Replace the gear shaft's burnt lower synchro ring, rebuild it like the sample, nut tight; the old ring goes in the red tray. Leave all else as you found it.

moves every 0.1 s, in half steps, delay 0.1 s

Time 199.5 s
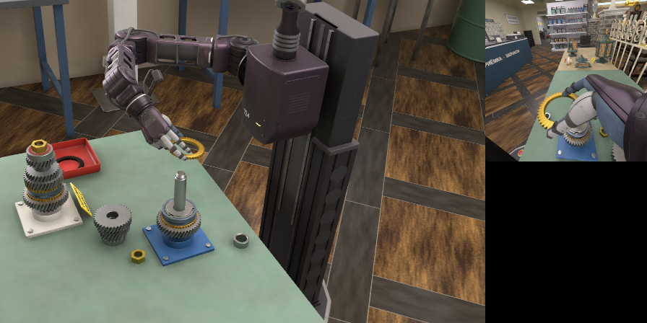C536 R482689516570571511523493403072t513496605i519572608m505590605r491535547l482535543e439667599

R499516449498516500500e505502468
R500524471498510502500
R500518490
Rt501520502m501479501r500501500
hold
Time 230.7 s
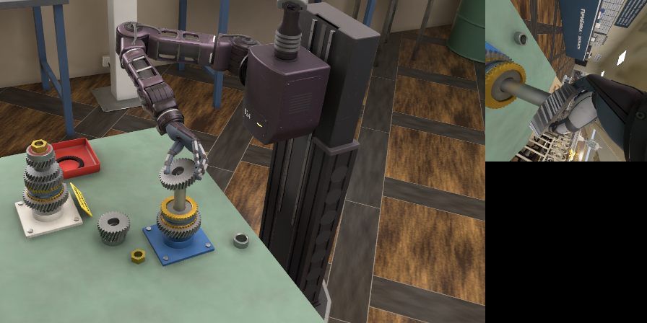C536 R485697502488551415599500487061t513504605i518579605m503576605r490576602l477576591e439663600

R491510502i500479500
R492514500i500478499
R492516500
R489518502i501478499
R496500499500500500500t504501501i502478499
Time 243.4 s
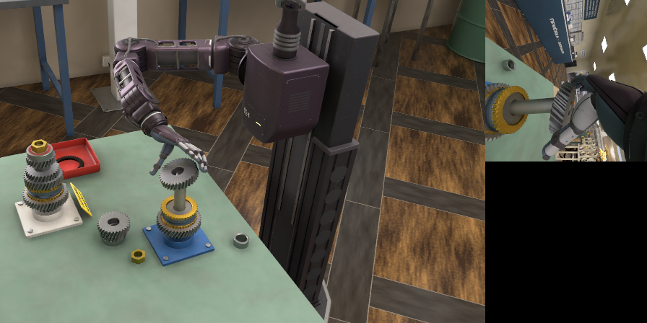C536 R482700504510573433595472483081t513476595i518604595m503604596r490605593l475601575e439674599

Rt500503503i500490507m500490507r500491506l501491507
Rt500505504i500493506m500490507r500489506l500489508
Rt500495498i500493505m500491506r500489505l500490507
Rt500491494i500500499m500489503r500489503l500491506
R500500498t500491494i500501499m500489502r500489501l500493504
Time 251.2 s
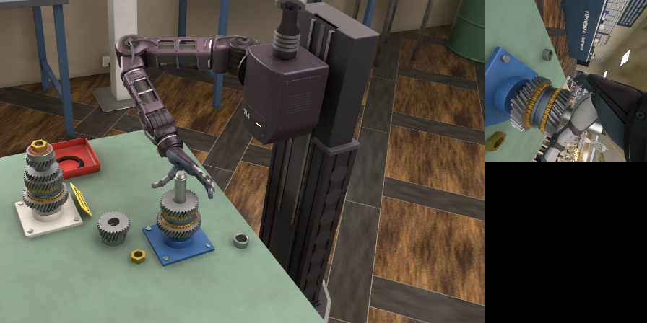C536 R484720511488553416599501486081t513469589i518610589m503611591r490611588l474605570e439674607

R498478557508510490500
R482492537514518485500
R471500520515522479500
R465504511517524477500
R462506504517524477500
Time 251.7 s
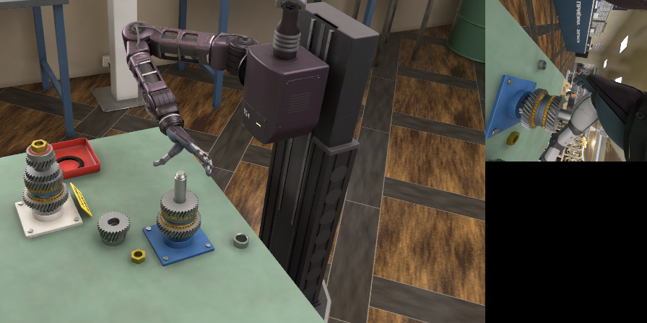C536 R481715525484561423596491474081t513469589i518610589m503611591r490611588l474605570e441671622

R463508502517524477500
R462508504517524477500
R463508502517524477500
R463508500517524477500
R464508496517524477500e498490498
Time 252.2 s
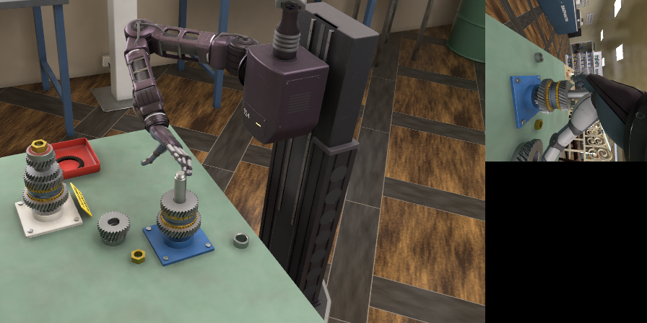C536 R470718527484577438584478451081t513469589i518610589m503611591r490611588l474605570e442671626

R464508494517524479500e497486493
R467508491517524479500e496490489
R468508487517524477500e495492485
R471508483517524477500e494492478
R471508481517524477500
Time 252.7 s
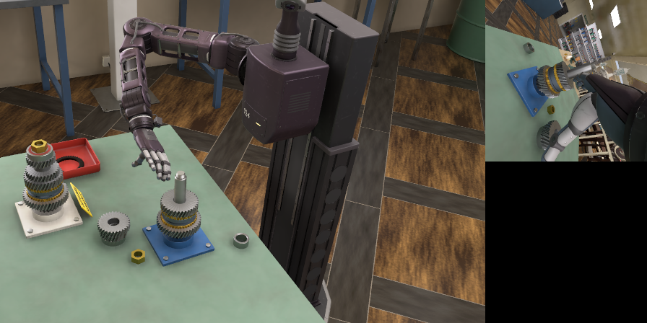C536 R461720526489588455565472429081t513469589i518610589m503611591r490611588l474605570e441669623

R472508480515524479500
R473508476515524479500e495486466
R475508472517524479500
R478508471517524477500
R479508467517524477500
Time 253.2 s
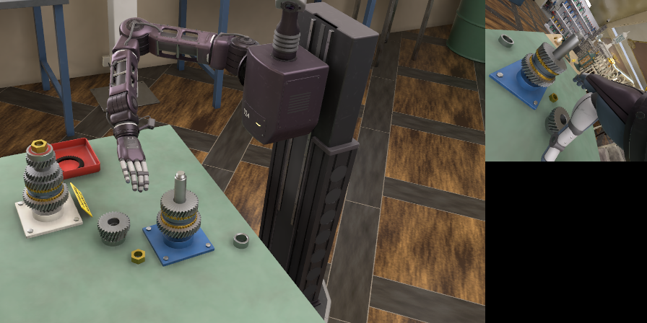C536 R453723520501596471541473413081t513469589i518610589m503611591r490611588l474605570e440666615

R479510465517524479500
R479510463517524479500
R481510463517524479500
R482510461515524479500
R482510461515524477500
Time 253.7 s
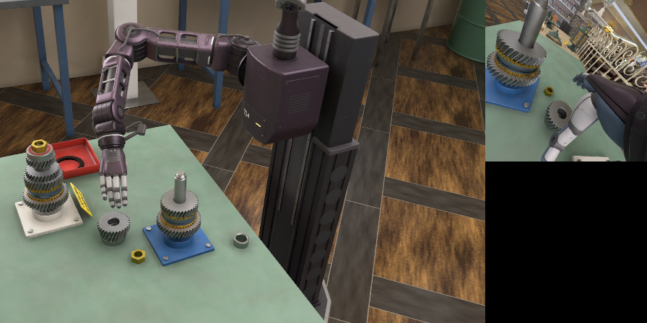C536 R448726511516597485515482403081t513469589i518610589m503611591r490611588l474605570e439665602

R481512465515522479500
R483516468514520481500
R489524477511516486500e504512462
R495530487506510493500e504512474
R499524494502504498500
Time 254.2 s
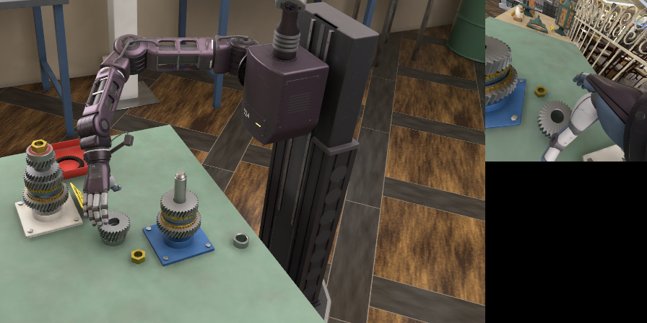C536 R443731503533594493494495400081t513469589i518610589m503611591r490611588l474605570e440669590

hold
hold
hold
Rt500501501i500498502
Rt500505506i501493507m500496504r499489505l500498503
Rt502512510i502487510m501490508r499453507l502479516
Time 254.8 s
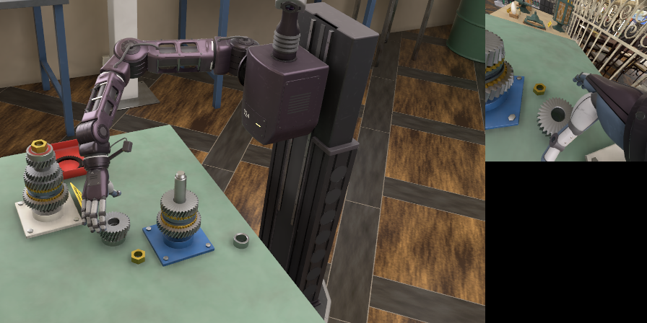C536 R443734502533594494492496400081t513469589i518610590m503611591r490611588l474605570e441670588

Rt500517511i502485510m502483512r501429485l505444513
Rt501515509i501487508m502487509r503441463l508433485
Rm501491506l506454465
Ri500494503m500494503l503484469
Rt499501500i500497501
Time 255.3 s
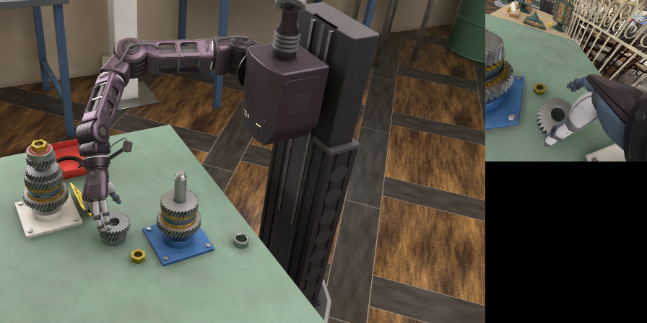C536 R443734502533594494492496400081t514488603i520592603m505594604r491535563l482534564e441670589

R502500500r500500498
R502512500t499500500r500500498l500500498
R504530501r500500498
R504536501r500500498
R502534500
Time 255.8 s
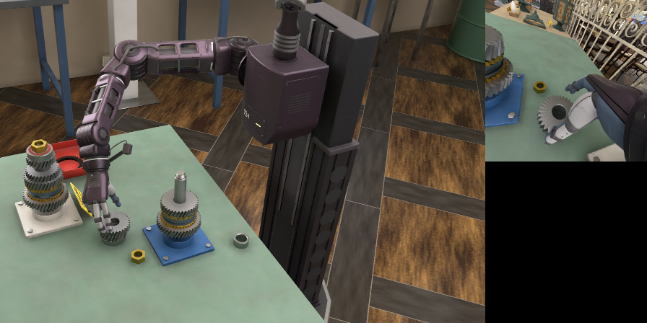C536 R443736502533594494492496400081t513489603i519586605m505590605r492534557l482532551e441672588

R502522500
hold
hold
Rt500504501i501502499m500497500
Rt500517502i501501500m500488500
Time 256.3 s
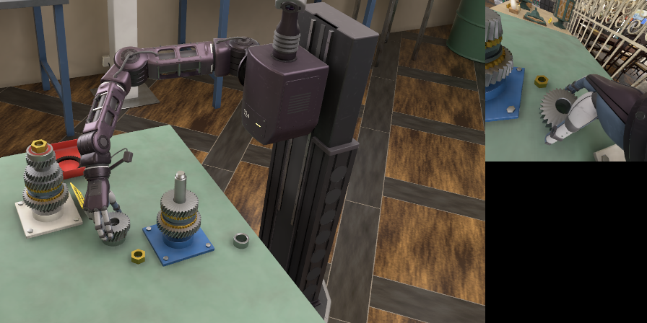C536 R443742502533594494492496400081t513489603i519586605m505590605r492534556l482532550e441676588

Rt500516501m500488500
Rt500501501m500489500
Rt500511502i499493502m500495500r500500499
Rt501531500i499485503m500486500r500500498l501501498
Rt503549493i498477503m500478498r500500497
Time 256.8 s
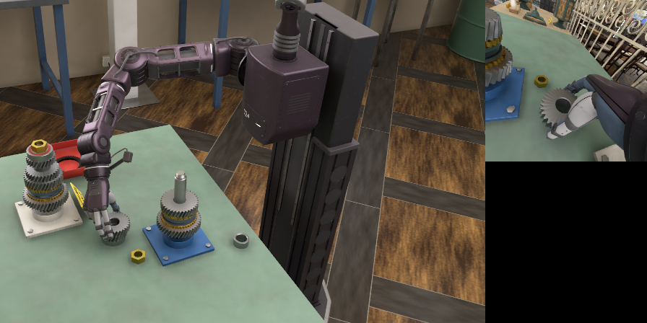C536 R443742502533594494492496400075t513496605i520585606m505583605r492534555l482532550e441676588

Rt503549492i499477503m500476498l501500498
Rm500475497r500500498l500500498
Ri498476503r500500498l500500498
Rt503547492r500500498l500500498
Rr500500498l500500498
R502490498
R502474498r500500498l500501498
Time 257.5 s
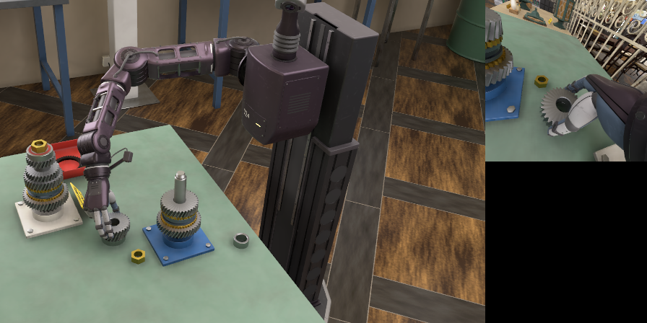C536 R443742502533594493492496400073t513499605i520585606m505583605r492533551l482533545e441676588

R502448498
R502418498
R511398498500498500500r500501499l500501499e498434508
R522394501500496500500e502426511
R537396500500494500500e506428511
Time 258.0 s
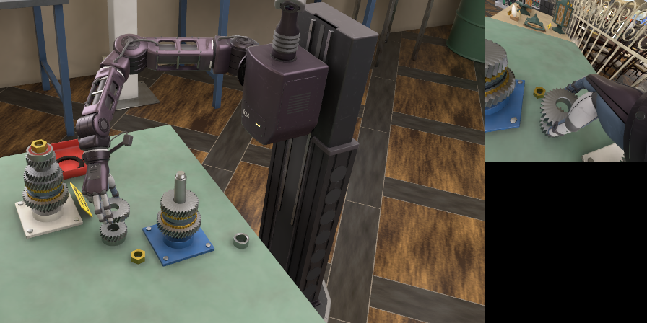C536 R444726502534594494492496400073t512499605i520585606m505583605r492534548l482534543e440666590

R551396501500490500500e508432508
R566402500500488500500r500501499e511438505
R572410499500488500500e516438503
R582422499500486500500e517446498
R592434502500482498500e518452494
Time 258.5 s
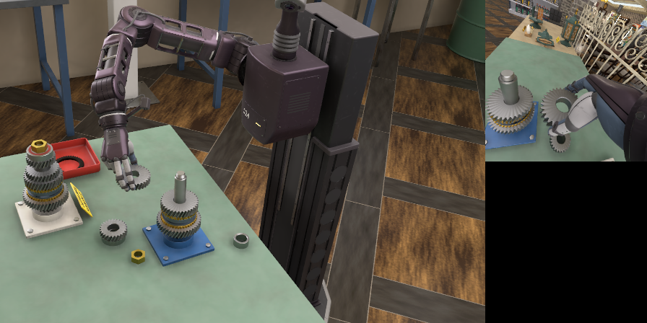C536 R457701503534594497501496400073t512499605i520585606m505583605r492535547l482535543e443647592

R596456500500482498500
R596476500500482500500
R576498500500486500500
R545514500500492500500
R520516500
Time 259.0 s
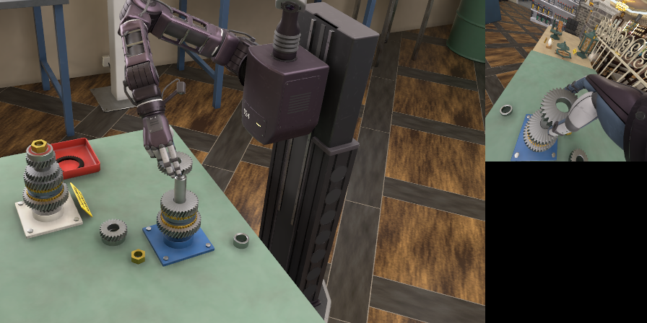C536 R481692504534594502516497401073t512499605i520585606m505583605r492535547l482535543e447638589

hold
hold
hold
R502498500
R502502500
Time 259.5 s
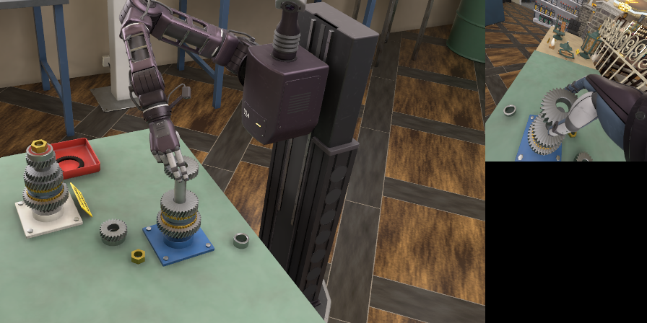C536 R483694504534594503517497402073t512499605i520585606m505583605r492535547l482535543e447638588

R502506500
R502508498
R502508498
R502508500
R504508501
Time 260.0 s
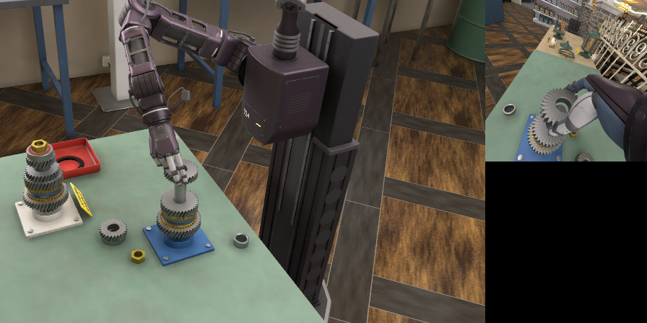C536 R483697503534594503517497402073t512499605i520585606m505583605r492535547l482535543e447639587

R504508501
R502508500
R502506500
R502506498e501500496
R502508498e501500496
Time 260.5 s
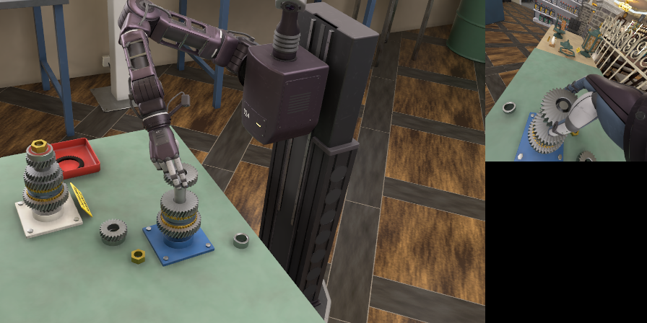C536 R483700504534594503517497402073t512499605i520585606m505583605r492535547l482535543e447641587

R502506498e498504500
Re498504498
hold
hold
R504514501
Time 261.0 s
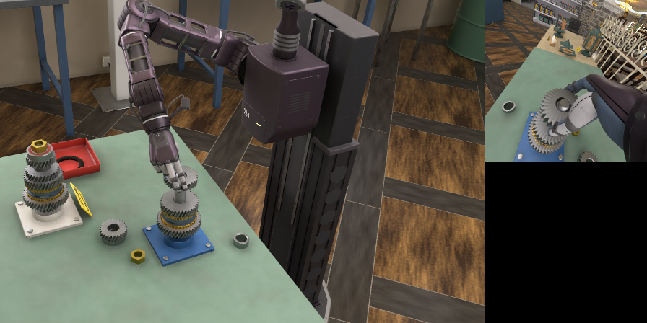C536 R483702504534594503517497402073t512499605i520585606m505583606r492535547l482535543e446641586

R502532500e498514491
R502546500e496520489
R502546500e496522489
R504538501e496520491
R502528500t505547492r499501500e498514491
